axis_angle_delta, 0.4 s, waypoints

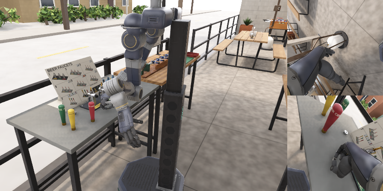R 299 106 18, -2 -2 -100, 84 55 -3, 3, tips 18 33 106, 18 58 108, 7 45 64, -10 42 58, -22 41 52. L -29 463 138, -58 -43 -69, 5 -87 50, 96, tips 15 12 123, 21 -106 124, 4 -106 125, -13 -107 122, -28 -104 102. Base. Camera -269 1202 682, 26 -87 -42, -96 -30 3

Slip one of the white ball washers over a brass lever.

right position: 9.4 -3.2 10.6; rotation: -0.01 0.06 -1.00 0.5; gripper: 0.0; thumb: 0.0 0.2 -0.1; index: 0.1 -0.4 -0.2; middle: 0.0 0.0 0.0; ring: 0.1 0.0 0.0; little: 0.1 0.0 0.0
left position: 0.0 0.0 0.0; rotation: 1.00 -0.06 -0.03 0.1
base: 0.0 0.0 0.0
